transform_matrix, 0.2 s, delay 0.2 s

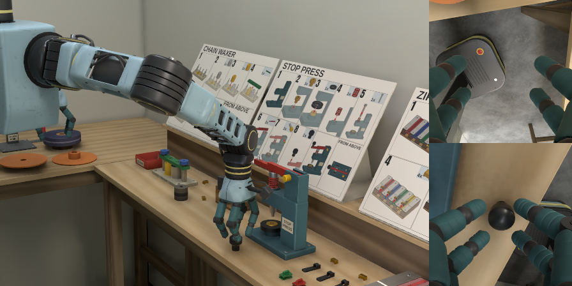R 336 -475 845, 0 0 -100, -100 -8 0, 25, tips 18 -21 131, 19 20 131, -19 20 131, -19 -19 131. L 347 264 940, 1 0 -100, 91 -42 0, 62, tips 19 39 131, 19 -39 131, -19 -39 131, -19 40 131. Base. Camera -691 -1350 1432, 71 65 -27, 68 -73 1
right matrix: 0.077 -0.997 -0.002 0.336 -0.997 -0.077 0.001 -0.475 -0.001 0.002 -1.000 0.845; gripper: 0.025; thumb: 0.018 -0.021 0.131; index: 0.019 0.020 0.131; middle: -0.019 0.020 0.131; ring: -0.019 -0.019 0.131
left matrix: 0.416 0.910 0.005 0.347 0.910 -0.416 0.003 0.264 0.005 0.004 -1.000 0.940; gripper: 0.062; thumb: 0.019 0.039 0.131; index: 0.019 -0.039 0.131; middle: -0.019 -0.039 0.131; ring: -0.019 0.040 0.131
base: 0.000 0.000 0.000

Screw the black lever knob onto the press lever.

right matrix: 0.077 -0.997 0.000 0.335 -0.997 -0.077 0.000 -0.475 0.000 0.000 -1.000 0.831; gripper: 0.013; thumb: 0.018 -0.014 0.131; index: 0.019 0.015 0.131; middle: -0.019 0.012 0.131; ring: -0.019 -0.012 0.131
left gripper: 0.063; middle: -0.019 -0.040 0.131
